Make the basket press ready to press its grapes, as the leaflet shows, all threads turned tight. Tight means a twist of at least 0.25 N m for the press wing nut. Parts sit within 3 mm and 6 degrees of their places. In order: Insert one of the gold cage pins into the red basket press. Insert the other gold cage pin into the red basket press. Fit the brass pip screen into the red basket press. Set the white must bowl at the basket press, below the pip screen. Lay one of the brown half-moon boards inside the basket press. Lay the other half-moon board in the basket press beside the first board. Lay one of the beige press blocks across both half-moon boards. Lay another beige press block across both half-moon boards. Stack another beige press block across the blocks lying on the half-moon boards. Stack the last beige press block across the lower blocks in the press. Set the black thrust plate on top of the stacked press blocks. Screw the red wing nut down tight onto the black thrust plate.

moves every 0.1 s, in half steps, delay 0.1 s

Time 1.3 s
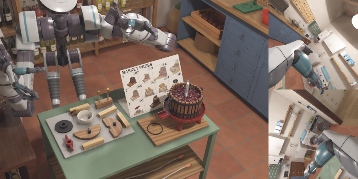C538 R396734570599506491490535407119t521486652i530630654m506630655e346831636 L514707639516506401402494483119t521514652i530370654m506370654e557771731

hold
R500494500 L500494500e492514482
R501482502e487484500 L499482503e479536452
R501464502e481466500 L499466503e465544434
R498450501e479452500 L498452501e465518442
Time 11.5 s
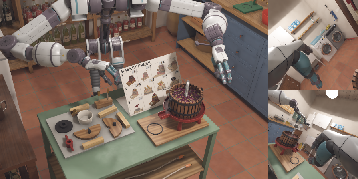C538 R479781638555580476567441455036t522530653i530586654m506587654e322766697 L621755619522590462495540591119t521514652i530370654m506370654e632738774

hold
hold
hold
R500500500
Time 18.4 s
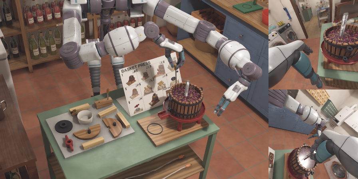C538 R569761655513599489598485484003t521545653i530567654m505569655e427745648 L634808625480596518559497581119t521514652i530370654m506370654e617752735

R641500487509502510500m501492496e640432532
R628508487506502506500e616408531
R610510484503504503500e594400531
R574520487e560428525
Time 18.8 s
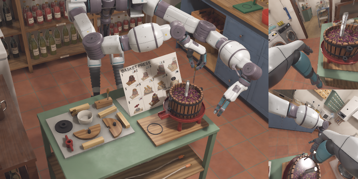C538 R597761654504600497598496482003t522545653i530567654m505569655e456731655 L634809625480596518559497581119t521514652i530370654m506370654e617752735

R537528491e525460513
R510524493e501482502
hold
hold
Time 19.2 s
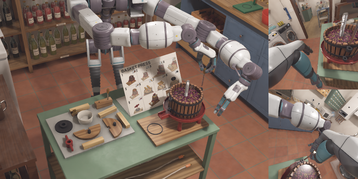C538 R607766652503600498598497481003t522545653i530567654m505569655e465721659 L634808625480596518559498581119t521514652i530370654m506370654e617752735

hold
hold
hold
hold
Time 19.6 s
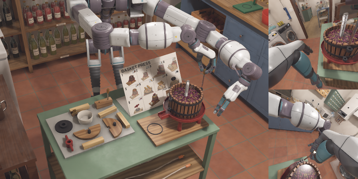C538 R607766652504600497598496481003t522545653i530567654m505569655e464721658 L634808625480596518559498581119t521514652i530370654m506370654e617752735

R500504500
R501508502
R502512506
R502510508
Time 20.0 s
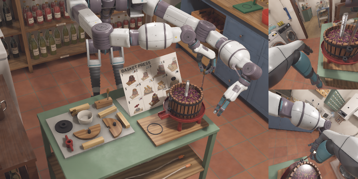C538 R607767652504600497598496481003t522545653i530567654m505569655e464721658 L634808625480596518559498581119t521514652i530370654m506370654e617752735

R502510506
R501510504
R499510504
R499508503t501516494i499491496m501491495
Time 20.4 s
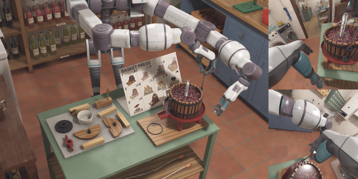C538 R607769653504600497598496481003t522545653i530567654m505569655e465722658 L634808625480596518559498581119t521514652i530370654m506370654e617752735

R500508500
R500510500
R501512502
R500512500
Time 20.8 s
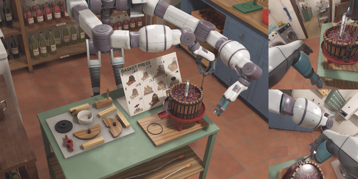C538 R607771654504600497598496481003t522544653i530567654m506569654e465724658 L634808625480596518559498581119t521514652i530370654m506370654e617752735

hold
hold
hold
R500512500
R500528500501500502500
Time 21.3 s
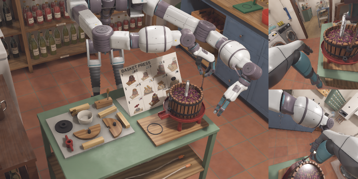C538 R607773654504600497598496481003t522544653i530567654m506569654e465725658 L634808625480596518559498581119t521514652i530370654m506370654e617752735

R501544502
R501548502e500520500
R500550500e500520500
R497546499e500522500
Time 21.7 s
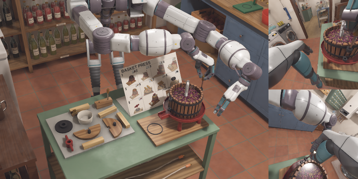C538 R607780654503600498598497481003t522544653i530567654m506569654e465728658 L634808625480596518559498581119t521514652i530370654m506370654e617752735

R498540501e498522501
R498536501e498520501
R500528500e498516501
R502522499e501512502
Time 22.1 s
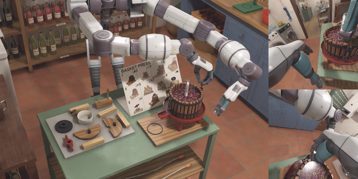C538 R607789654503600498598497481003t522544653i530567654m506569654e465733659 L634808625480596518559497581119t521514652i530370654m506370654e617752735

R500518500e501508502
R500512500
R500506500i499492497
hold
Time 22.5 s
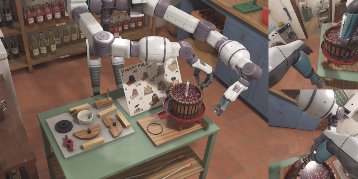C538 R607792654503600498598497481003t522544653i530567654m506569654e465735659 L634808625480596518559498581119t521514652i530370654m506370654e617752735

R500500500
hold
hold
R500504500t500508498i500496499m501495498
R500506500t500500501i500499500m500499500
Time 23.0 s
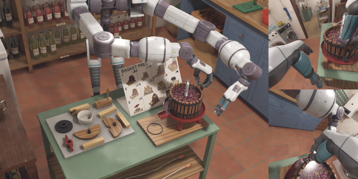C538 R607793654503600498598497481003t522545653i530567654m506569654e465735659 L634808625480596518559498581119t521514652i530370654m506370654e617752735

R500506500t500499500i500501500m500501500
hold
R500500500t500500499i500501499m500501499
R500492500t500499500i500501500m500501500
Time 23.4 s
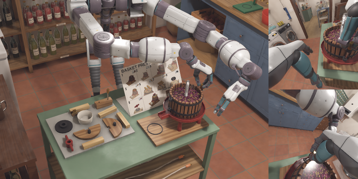C538 R607793654503600498598497481007t522543653i530569654m505571655e465735659 L634808625480596518559498581119t521514652i530370654m506370654e617752735

R498464501t500495500i500506500m500505500
R494436500t500490500i499513500m500510499
R472414505t500488500i499516500m501514499e472452484
R445416511t500489500i500513500m500512500e445450473
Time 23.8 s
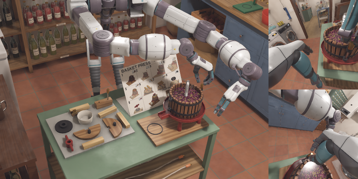C538 R607785654503600497598496481022t521536653i530577654m505578654e464732658 L634808625480596518559498581119t521514652i530370654m506370654e617752735

R409436512t500495500i500506500e410460461
R384466511t500499500e386480458
R368492506e372494460
R365504504e368502468
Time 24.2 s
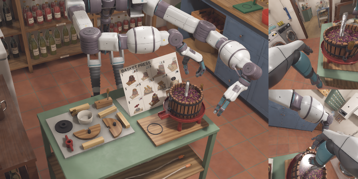C538 R588774656504600497598496480038t521529653i530587654m505587654e449725652 L634808625480596518559498581119t521514652i530370654m506370654e617752735

R365518504503498501500e368510474
R365526504500496500500e364518482
R365530503496492495500e357524490
R364530501491488490500e347530500
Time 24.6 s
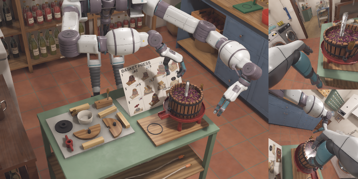C538 R562777657505600496598494482037t521529653i530587654m505587654e422726646 L634809625480596518559497581119t521514652i530370654m506370654e617752735

R362534501484484484500e336540511
R362538501481482481500e327546525
R362538501478482477500e324546540
R362540501477480480500e326542554
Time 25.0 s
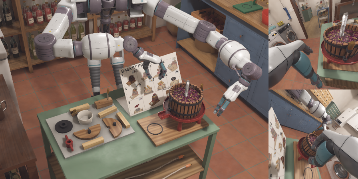C538 R535783656519597485598480494037t521529653i530587654m505587654e389733648 L634808625480596518559498581119t521514652i530370654m506370654e617752735

R364540501478480484500e336524564
R368540499482480491500
R370540499492480502500
R372540498500480513500
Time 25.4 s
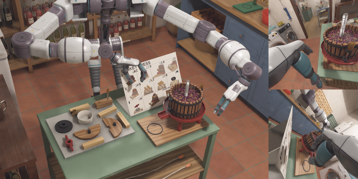C538 R509790655531592474595471511037t521529653i529587654m505587654e356739660 L634808625480596518559498581119t521514652i530370654m506370654e617752735

R375538497508480520500
R379540500517480528500
R381542508523480533500e452466534
R384544517523482533500
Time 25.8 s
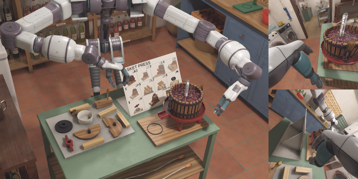C538 R483799656520597483596484523037t521529653i529587654m505587654e338730670 L634808625480596518559498581119t521514652i530370654m506370654e617752735

R402546535522484529500
R428546552518486524500
R473538567514488519500e506502494
R509532570509490514500e528502476
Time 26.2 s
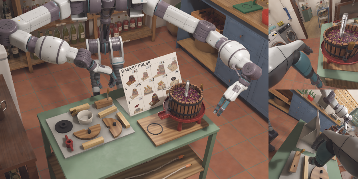C538 R465808664504600497595497532037t521529653i529587654m505587654e331729676 L634808625480596518559498581119t521514652i530370654m506370654e617752735

R524532549e531506473
R515534522503496503500e518510484
R502526506e508512493
R498508501
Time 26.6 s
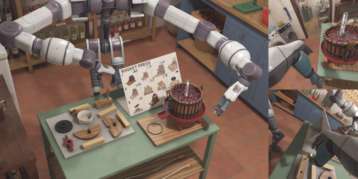C538 R468814673500600500593500536037t521529653i529587654m505587654e336730673 L634809625480596518559497581119t521514652i530370654m506370654e617752735

hold
hold
hold
hold
